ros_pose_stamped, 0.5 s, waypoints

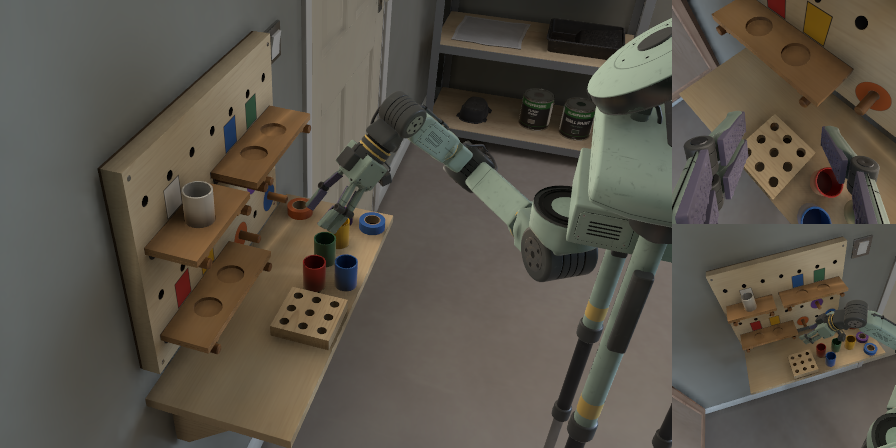R 682 74 271, 49 47 -73, 70 -71 1, 64. Base. Camera 311 1156 1100, 24 -76 -60, -95 -31 2
pose: {position: {x: 0.6815, y: 0.0742, z: 0.2706}, orientation: {x: -0.860, y: -0.356, z: -0.341, w: 0.134}}
gripper: {position: 0.0641}
base: {forward: 0.0000, left: 0.0000, turn_left: 0.000}

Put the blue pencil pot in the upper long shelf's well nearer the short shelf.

pose: {position: {x: 0.6393, y: -0.0423, z: 0.1121}, orientation: {x: -0.863, y: -0.357, z: -0.331, w: 0.134}}
